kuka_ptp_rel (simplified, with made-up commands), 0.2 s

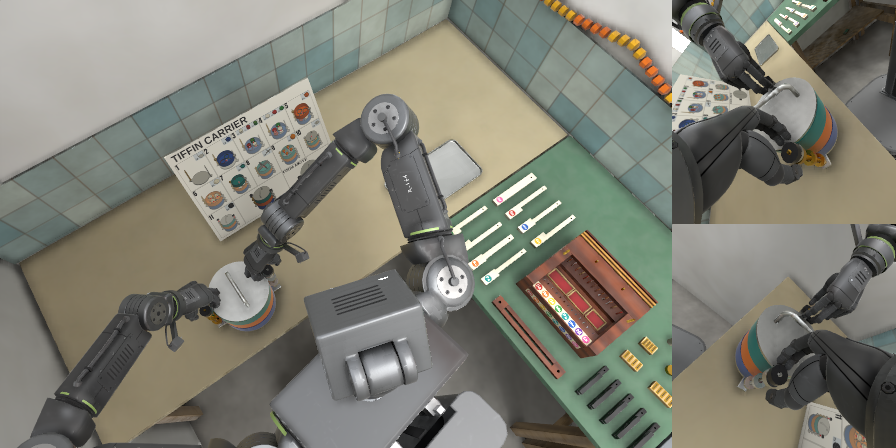R joints 107 33 -126 122 83 -31 11, 393 -37 971, -3 -14 -99, 21 97 -14, 36, tips 12 15 104, 20 64 106, 5 63 105, -8 34 55, -18 33 50. L joints 105 49 -124 114 110 -41 -42, 424 134 971, 1 13 -99, 2 99 13, 36, tips 13 -15 104, 20 -64 106, 6 -63 105, -9 -34 55, -18 -32 50. Torso joints 782. Base. Camera 58 63 2026, 26 -26 -93, -71 -71 0

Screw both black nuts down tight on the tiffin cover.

R: PTP_REL {A1 -4.96, A2 0.35, A3 5.85, A4 -5.04, A5 14.33, A6 -7.93, A7 -29.08}
R: GRIP(35.6)
L: PTP_REL {A1 -0.33, A2 2.06, A3 0.36, A4 4.41, A5 -17.11, A6 1.71, A7 27.09}
L: GRIP(35.9)
